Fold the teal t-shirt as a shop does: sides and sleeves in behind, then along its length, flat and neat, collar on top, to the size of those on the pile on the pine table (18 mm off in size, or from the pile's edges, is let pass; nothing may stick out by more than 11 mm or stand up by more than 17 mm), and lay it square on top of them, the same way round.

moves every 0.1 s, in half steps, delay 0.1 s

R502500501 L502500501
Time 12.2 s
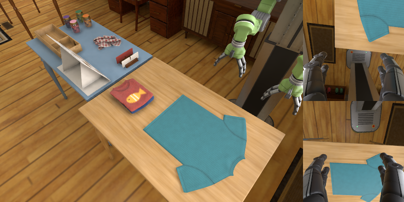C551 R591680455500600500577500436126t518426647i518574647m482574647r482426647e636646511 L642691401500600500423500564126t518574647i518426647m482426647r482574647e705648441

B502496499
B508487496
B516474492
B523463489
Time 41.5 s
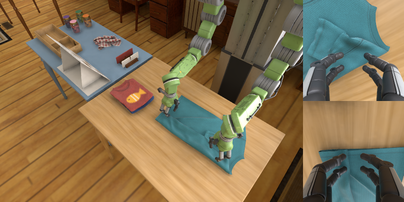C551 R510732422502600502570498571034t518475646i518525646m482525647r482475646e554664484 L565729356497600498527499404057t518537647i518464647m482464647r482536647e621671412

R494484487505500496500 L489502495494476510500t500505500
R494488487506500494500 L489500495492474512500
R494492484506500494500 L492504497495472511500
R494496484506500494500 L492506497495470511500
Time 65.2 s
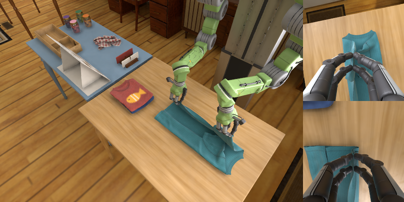C551 R522726436500600500570500571000t518493647i518508647m482507648r482491648e565666500 L575707370523595479417507444000t519505647i518491646m482491648r482505647e628662419

R491506492 L475524472508518505500i500539473
R491506492 L477526476508516505500
R493508493 L479528477508516505500
R493508493 L481528481508514505500
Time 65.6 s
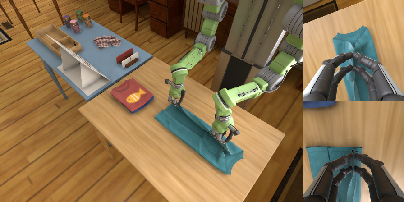C551 R520728434500600500570500571000t518493647i518508647m482507648r482491648e564667497 L569714363517597484410508457000t519505647i518491646m482492647r482505647e622665415

R493508496 L483528482510514506500
R495508497 L485528483509512508500
R496508495 L488530485509512508500
R498508496 L491530487508512510500
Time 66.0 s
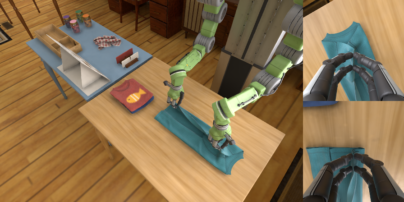C551 R518730433500600500570500571000t518493647i518508647m482507648r482491648e563668496 L565719360512599489407507465000t519505647i518491646m482492647r482505647e619667413

R498506499 L492528490506510509500
R498506499 L494528491506508509500
R498506499 L494528491507508507500
R498506499 L496526495507506507500
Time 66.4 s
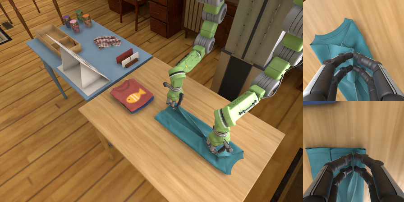C551 R518732432500600500570500571000t518493647i518508647m482507648r482491648e562669495 L563726358506600495404504472000t519505647i518492646m482492647r482505647e618668411

R497506501 L497524498505506508500
R499506502 L499522497505504508500
R502506501 L501518498506504506500
L502510501
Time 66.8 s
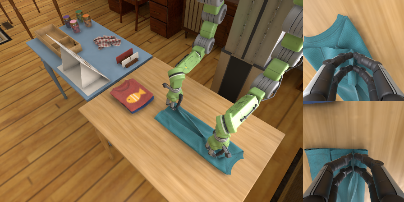C551 R517733432500600500570500571000t518493647i518508647m482507648r482491648e562669495 L562731357501600499403501476000t519505647i518492646m482492647r482505647e618669410

R502500501
hold
hold
hold
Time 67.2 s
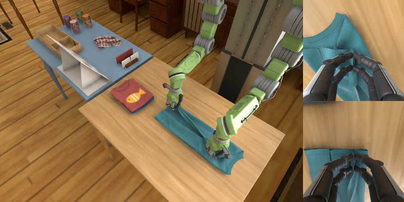C551 R517734432500600500570500571000t518493647i518508647m482507648r482491648e562669495 L562732357500600500403500477000t519505647i518492646m482492648r482503645e618670410

Lr500468476
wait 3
R506500506
R508500510
R510498511
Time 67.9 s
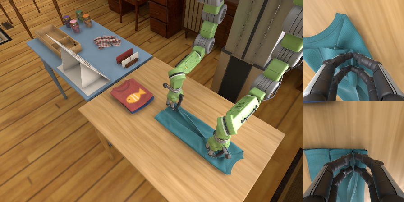C551 R518734433500600500570500571000t518493647i518508647m482507648r482491648e563669496 L562732357500600500403500477000t519505647i518492646m482492648r482500644e618670410

R510498511
R511500509
R510500511
R510500511
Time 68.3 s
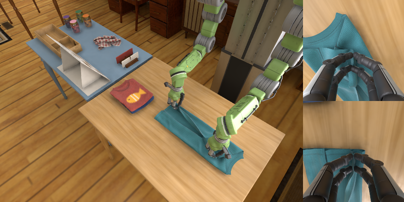C551 R520734435500600500570500571000t518493647i518508647m482507648r482491648e564669498 L562732357500600500403500477000t519505647i518492646m482492648r482500644e618670410

R510500511
R507500507
hold
hold
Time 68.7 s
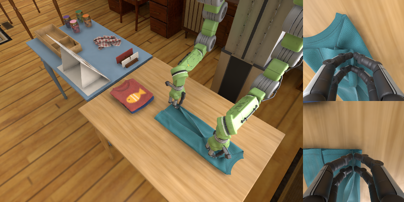C551 R521734436500600500570500571000t518493647i518508647m482507648r482491648e565668499 L562732357500600500403500477000t519505647i518492646m482492648r482500644e618670410

R502498501r500542471 L502498501i500539474
R502496501t500521487i500469480m500469480r500532480 L502496501t499480487i500529482m500530480r500478485
R501494503t500500496i500494494m500495494r500507494 L502494501t499500496i500506495m500506494r500502498
R501494503t500484499i500514499m500516499r500487499 L502492501t499517499i500487500m500487498r500522502
R502494501t500482500i500519500m500520499r500482499 L501492503t499519500i500482501m500484500r500524503
